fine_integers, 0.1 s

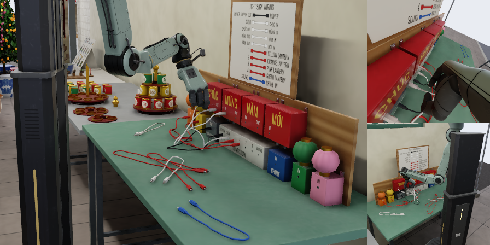R 409 316 149, 15 24 -96, 36 -92 -17, 9, tips 22 36 129, 23 77 131, 8 52 89, -13 49 80. Base. Camera 313 -1598 546, 1 97 -23, 100 -1 2
40937,31574,14879,-28694,-5166,-2833,907,2232,3614,12902,2338,7660,13071,835,5201,8889,-1340,4851,7973,0,0,0

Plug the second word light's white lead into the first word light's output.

42354,32169,13969,-28687,-5167,-2858,936,2241,3621,12903,2302,7680,13072,834,5207,8906,-1345,4815,7898,-1,0,0
